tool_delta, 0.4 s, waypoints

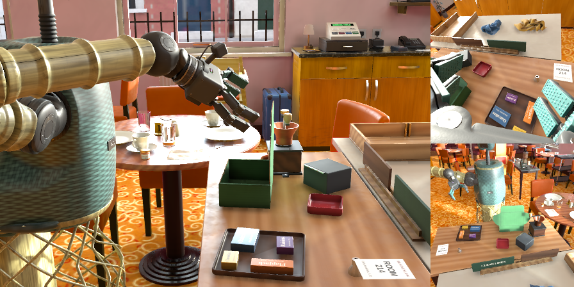R 63 233 1056, 77 53 34, 12 40 -91, 112. Base. Camera 1408, -1 29 96, 100 2 0

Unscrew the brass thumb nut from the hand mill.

R500498500500500500500 B467497600
